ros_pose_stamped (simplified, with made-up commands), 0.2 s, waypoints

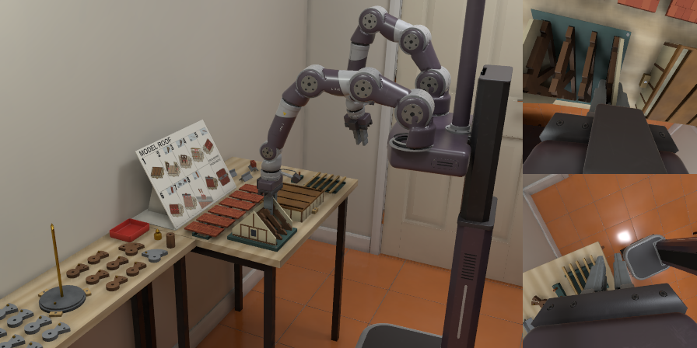R 319 -283 189, -15 -29 -94, -96 28 7, 18. L 506 212 66, 0 0 -100, -7 -100 0, 16. Base. Camera -182 1937 948, 36 -86 -37, -92 -39 0
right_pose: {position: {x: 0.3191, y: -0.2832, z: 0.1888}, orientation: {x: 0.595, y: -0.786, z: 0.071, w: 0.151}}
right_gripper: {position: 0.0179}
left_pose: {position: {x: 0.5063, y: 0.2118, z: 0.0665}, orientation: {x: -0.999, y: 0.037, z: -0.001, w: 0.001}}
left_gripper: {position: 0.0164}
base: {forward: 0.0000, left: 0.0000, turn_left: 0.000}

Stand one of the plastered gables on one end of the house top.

right_pose: {position: {x: 0.3189, y: -0.2834, z: 0.1889}, orientation: {x: 0.595, y: -0.787, z: 0.068, w: 0.149}}
left_pose: {position: {x: 0.5051, y: 0.2007, z: 0.0920}, orientation: {x: -0.999, y: 0.036, z: -0.004, w: 0.004}}
left_gripper: {position: 0.0003}
base: {forward: -0.0009, left: -0.0007, turn_left: 0.001}
